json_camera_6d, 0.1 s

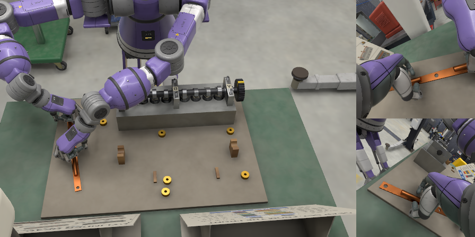R -389 7 1287, -1 65 76, 99 -10 10, 14, tips 17 26 107, 17 68 108, 6 43 75, -10 40 66. L -346 122 1188, -2 65 76, 84 -40 36, 15, tips 18 -26 107, 17 -68 108, 7 -44 75, -9 -41 65. Base. Camera 1001, 1 -65 -76
{"right": {"position": [-0.389, 0.007, 1.287], "rotation": [-0.136, -0.754, 0.643, 0.991, -0.096, 0.097], "gripper": 0.014, "thumb": [0.017, 0.026, 0.107], "index": [0.017, 0.068, 0.108], "middle": [0.006, 0.043, 0.075], "ring": [-0.010, 0.040, 0.066]}, "left": {"position": [-0.346, 0.122, 1.188], "rotation": [-0.542, -0.643, 0.541, 0.840, -0.402, 0.364], "gripper": 0.015, "thumb": [0.018, -0.026, 0.107], "index": [0.017, -0.068, 0.108], "middle": [0.007, -0.044, 0.075], "ring": [-0.009, -0.041, 0.065]}, "base": [0.000, 0.000, 0.000]}

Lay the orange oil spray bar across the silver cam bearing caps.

{"right": {"position": [-0.389, 0.009, 1.289], "rotation": [-0.136, -0.753, 0.644, 0.991, -0.096, 0.097], "gripper": 0.015, "thumb": [0.017, 0.027, 0.107], "index": [0.017, 0.068, 0.108], "middle": [0.006, 0.043, 0.075], "ring": [-0.010, 0.040, 0.066]}, "left": {"position": [-0.346, 0.123, 1.190], "rotation": [-0.542, -0.642, 0.542, 0.840, -0.402, 0.364], "gripper": 0.015, "thumb": [0.018, -0.026, 0.107], "index": [0.017, -0.068, 0.108], "middle": [0.007, -0.044, 0.075], "ring": [-0.010, -0.041, 0.065]}, "base": [0.000, 0.000, 0.000]}
